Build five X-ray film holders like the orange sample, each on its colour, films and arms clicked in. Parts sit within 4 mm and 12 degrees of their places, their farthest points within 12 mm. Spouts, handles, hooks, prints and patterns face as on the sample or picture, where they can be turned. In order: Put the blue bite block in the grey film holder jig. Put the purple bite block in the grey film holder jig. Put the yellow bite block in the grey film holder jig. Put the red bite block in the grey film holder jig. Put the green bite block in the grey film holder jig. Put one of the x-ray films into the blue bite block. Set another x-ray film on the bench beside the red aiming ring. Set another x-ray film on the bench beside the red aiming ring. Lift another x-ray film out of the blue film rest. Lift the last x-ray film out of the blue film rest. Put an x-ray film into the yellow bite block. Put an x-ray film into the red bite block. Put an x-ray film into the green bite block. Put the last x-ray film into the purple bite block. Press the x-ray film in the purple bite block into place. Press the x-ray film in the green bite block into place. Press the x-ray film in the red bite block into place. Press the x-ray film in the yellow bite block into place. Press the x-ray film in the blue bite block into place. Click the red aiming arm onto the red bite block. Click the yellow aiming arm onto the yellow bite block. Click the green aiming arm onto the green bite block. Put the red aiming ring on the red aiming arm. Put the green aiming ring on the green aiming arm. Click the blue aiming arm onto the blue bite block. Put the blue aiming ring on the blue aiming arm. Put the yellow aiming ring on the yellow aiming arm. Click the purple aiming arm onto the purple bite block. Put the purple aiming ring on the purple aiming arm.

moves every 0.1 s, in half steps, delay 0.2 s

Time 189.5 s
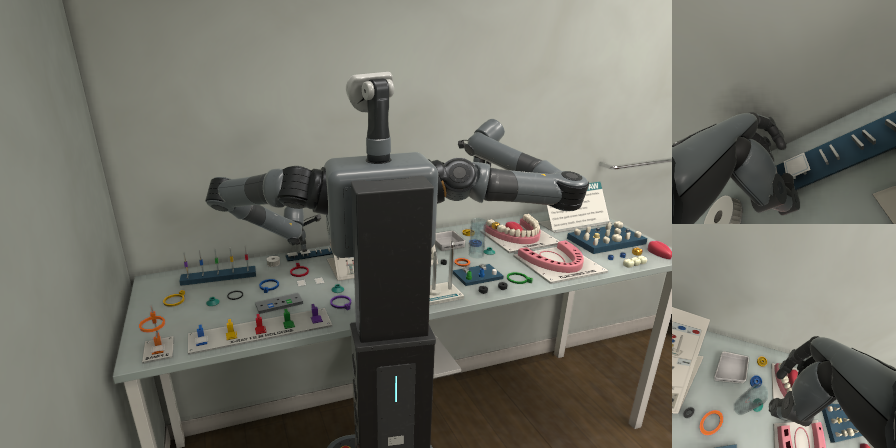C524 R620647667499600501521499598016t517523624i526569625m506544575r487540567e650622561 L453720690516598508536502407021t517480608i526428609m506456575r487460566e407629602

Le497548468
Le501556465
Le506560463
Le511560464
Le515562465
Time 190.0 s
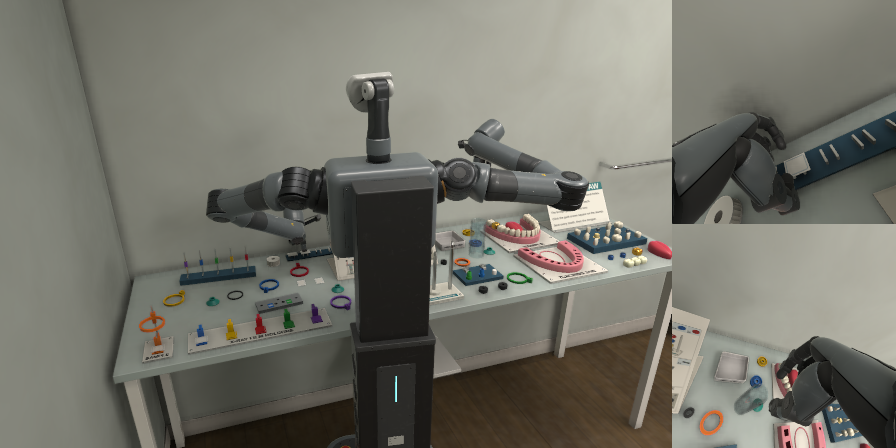C524 R620647667499600501521500598016t517523624i526569625m506544575r487540567e650622561 L453721690515598508536502407021t517480608i526428609m506456575r487460566e407638596

L500500500e521564463
Le527564464
L498500501e534566466
L498500501e542568466
L498498501500498500500e549566468
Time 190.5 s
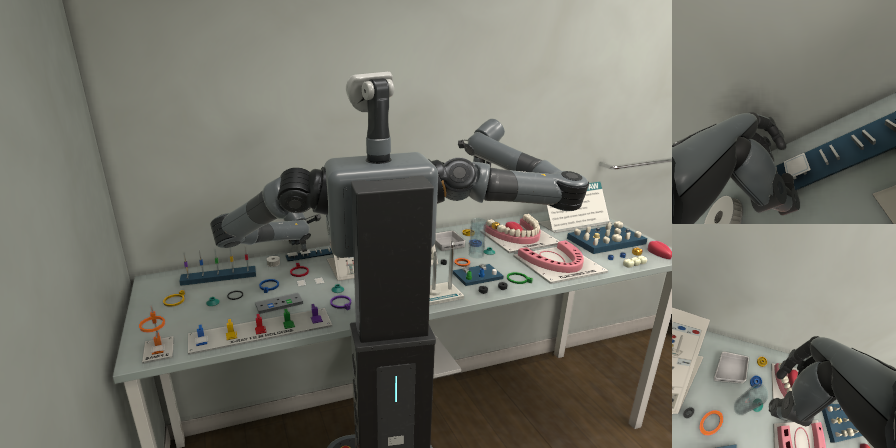C524 R620647667499600501521499598016t517523624i526569625m506544575r487540567e650622561 L453721690515599508536502407021t517480608i526428609m506456575r487460566e412655586

Le557564472
Le565562474
Le572556476
L500500500500500500500e578552481
L498502501e563538487
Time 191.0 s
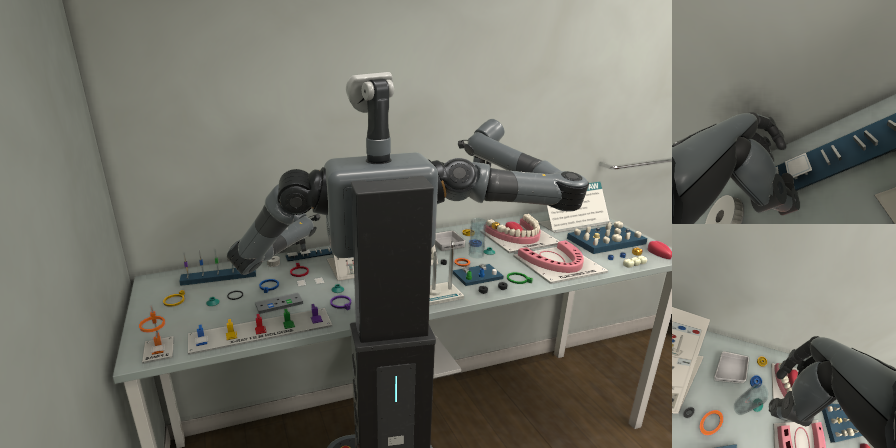C524 R620647667499600501521500598016t517523624i526569625m506544575r487540567e650622561 L453720690516598508536502407021t517480608i526428609m506456575r487460566e426672578

Le531516494
L500498500
hold
hold
L502500501501514502500t500502500i500498500
